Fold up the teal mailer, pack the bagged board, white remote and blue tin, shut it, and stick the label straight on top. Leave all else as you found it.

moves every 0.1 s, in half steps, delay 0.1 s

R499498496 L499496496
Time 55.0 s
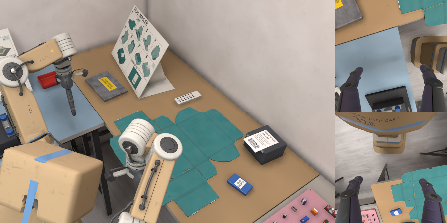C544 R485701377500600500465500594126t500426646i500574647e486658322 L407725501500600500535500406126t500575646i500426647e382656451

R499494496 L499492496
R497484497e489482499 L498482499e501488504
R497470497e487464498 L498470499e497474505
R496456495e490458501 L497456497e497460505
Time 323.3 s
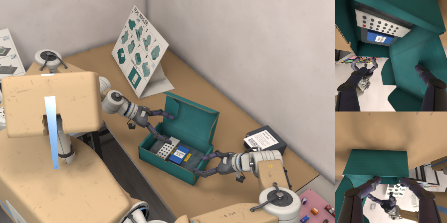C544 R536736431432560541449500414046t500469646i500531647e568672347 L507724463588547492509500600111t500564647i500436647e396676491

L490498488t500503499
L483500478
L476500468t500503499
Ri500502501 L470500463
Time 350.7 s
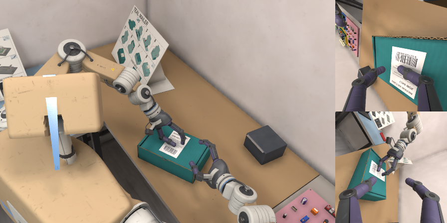C544 R531711422455521587533414538066t500458646i500541646e565694305 L515733452559576474431565532027t500523646i500479646e422660483

R505492496 L476508468
L479508473t500511503
L483506478t500511503
L487506485t500511503
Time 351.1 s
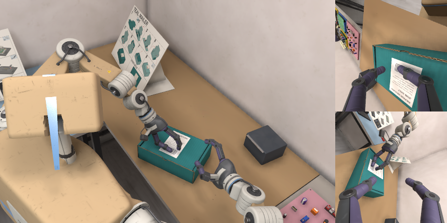C544 R534709421455521587533414538066t500458646i500541646e565691303 L511733446559576474431565532027t500522646i500479646e421659483

L491506490t500510503
L493502496
L493496498t500509502
L492482500
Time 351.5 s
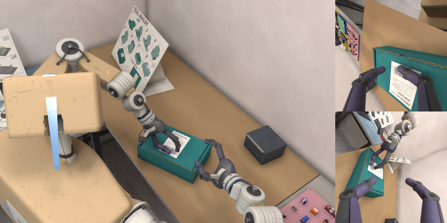C544 R534709421455521587533414538066t500458646i500541646e565691303 L510733445559576474431565532027t500523647i500479646e420659483

L487466506t500513501i500494501
L474452516t500519498i500483500e470468503
L460448527t500509498i500484500e452464506
L444444536t500501499
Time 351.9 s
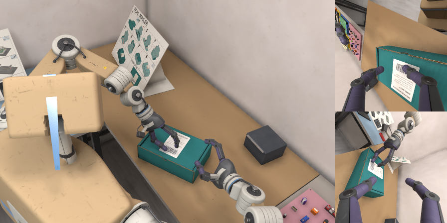C544 R534709421455521587533414538066t500458646i500541646e565691303 L508727446559576473430565531048t500538648i500473647e417655484

L433444539t500496499
L429444541
L430446538
L434448537
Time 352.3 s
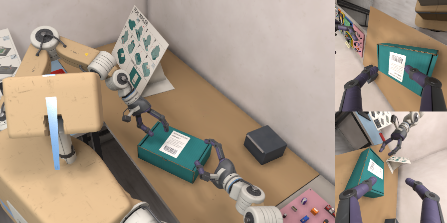C544 R534709421455521587533414538066t500458646i500541646e565691303 L495716454559576474431565531059t500539646i500462646e400649486

L439452533e431484494
L458468521
L478482511
L491492505
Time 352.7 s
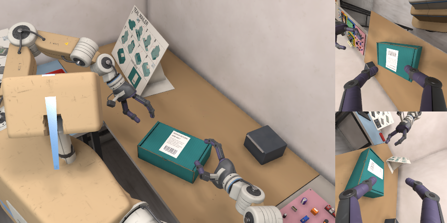C544 R533709421455521587533414538066t500458646i500541646e565691303 L483707461559576473431565531059t500538646i500462646e385646485

hold
hold
hold
L525510499
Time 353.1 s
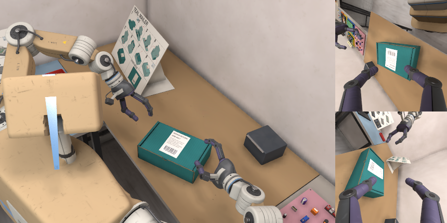C544 R534709421455521587533414538066t500458646i500541646e565691303 L482706462559576473430565531059t500538646i500462646e385646485

L556524498
L591542497
L614554497
L619560493502500499500
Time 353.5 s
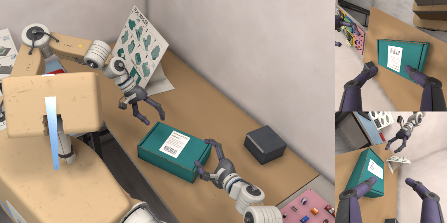C544 R534709421455521587533414538066t500459646i500541646e565691303 L499714461558577473430564531059t500538646i500462646e403649486

L608558492502500499500e619534478
L584552493e591530476
L563546493e568536481
L541538496e545536488
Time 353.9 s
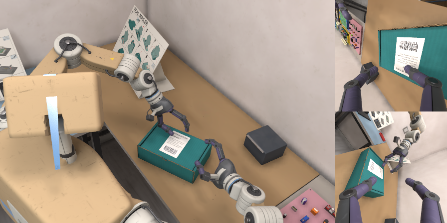C544 R534709421455521587533414538066t500459646i500541646e565691303 L519726460557577473430563532059t500538646i500462646e423656481

L521530502e529524491
L507522504e515514495
L503512503e508516500
L502510508t500503501e506514500
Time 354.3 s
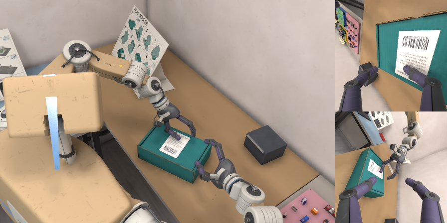C544 R534709421455521587533414538066t500459646i500541646e565691303 L522731460558577473430564532056t500535645i500462646e427659480

L507508515
L510504520t500507502
L509504522t500509502
L506504521t500510502
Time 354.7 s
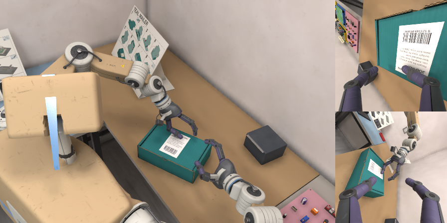C544 R534709421455521587533414538066t500458646i500541646e565691303 L525731463558577473430564532053t500532645i500462646e429660479

L503504516t500511502
L501504510t500512502
Lt500513502
L495504506t500513501
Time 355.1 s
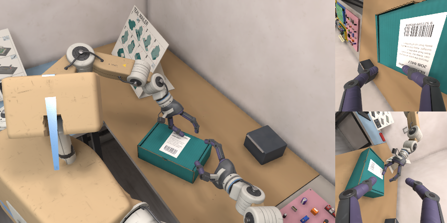C544 R534709420455521587533414538066t500458646i500541646e565691303 L526731465558577473430564532055t500534646i500462646e430661479

L493498504t500514501
L489482505t500514501
L482466501t500514501
L464452498
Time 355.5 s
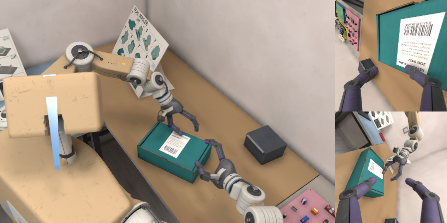C544 R534709421455521587533414538066t500459646i500541646e565691303 L525728466558577473430564532065t500544647i500462646e429660479

L443446492t500496499
L418442492t500491499
L400442489t500491499e410458519
L395442486e404458513
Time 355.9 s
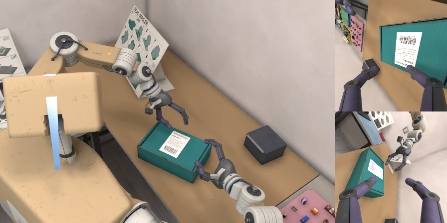C544 R534709421454521587533414538066t500459646i500541646e565691303 L509716464559577474430564532062t500541646i500462646e412650484

L402446486
L406448487t500499500
L412450485
L438466490
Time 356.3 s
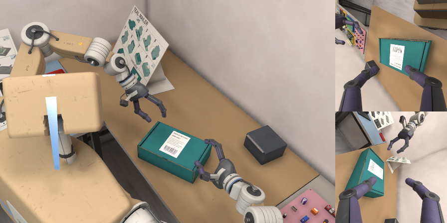C544 R534709421455521587533414538066t500458646i500541646e565691303 L490706462559576474430564532060t500539646i500462646e392645485

L467480493
L487492498
hold
hold
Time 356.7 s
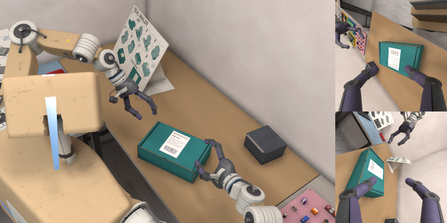C544 R534709421455521587533414538066t500459646i500541646e565691303 L486704461558577473430564532060t500539646i500462646e388645484

hold
hold
hold
hold
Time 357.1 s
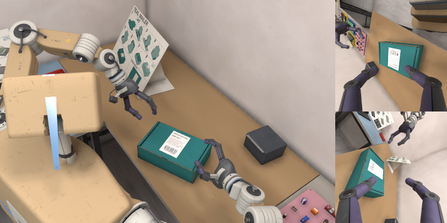C544 R534709421455521587533414538066t500458646i500541646e565691303 L486704461558577473430564532060t500539646i500462646e388644484

hold
hold
hold
hold
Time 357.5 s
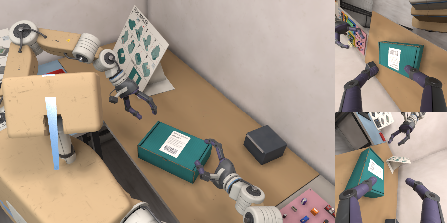C544 R534709421455521587533414538066t500458646i500541646e565691303 L486704461558577473430564532060t500539646i500462646e388644484

done
